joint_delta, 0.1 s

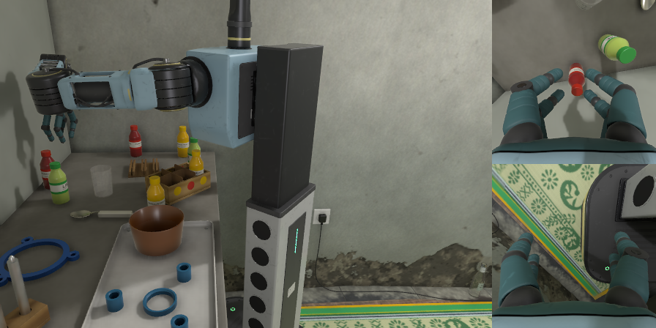R joints -20 12 -30 37 -163 27 106, -9 -258 431, -25 0 -97, 0 100 0, 112, tips 19 -66 131, 19 66 131, -19 66 131, -19 -66 131. L joints 83 36 -80 72 -101 93 154, 585 224 985, 6 3 -100, -47 88 0, 31, tips 19 24 131, 19 -23 131, -19 -23 131, -19 24 131. Torso joints 720. Base. Camera -521 812 1359, 51 -77 -38, -83 -56 3

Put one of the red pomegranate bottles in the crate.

Rt500500500i500500500m500500500r500500500 L501458495380481478509501t500501500i500500500m500500500r500500500 B500500500
